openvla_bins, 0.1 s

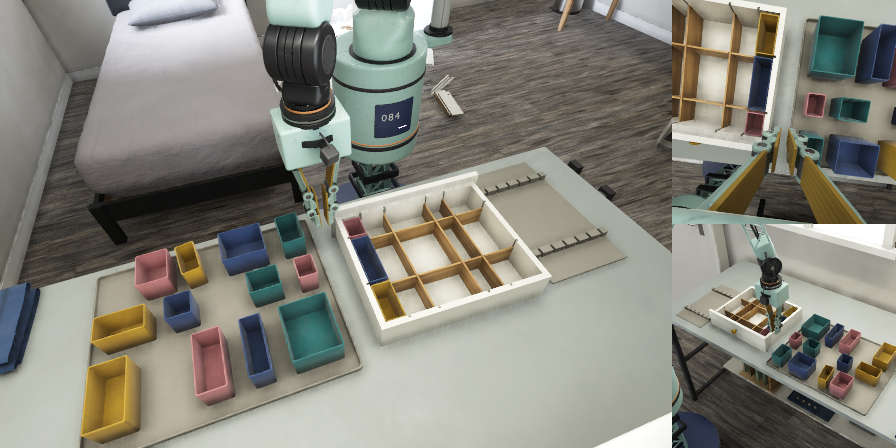R -29 -21 799, 6 67 74, -95 27 -16, 13. Camera 713, -5 -66 -75

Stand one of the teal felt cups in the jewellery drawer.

116 125 134 127 127 127 19
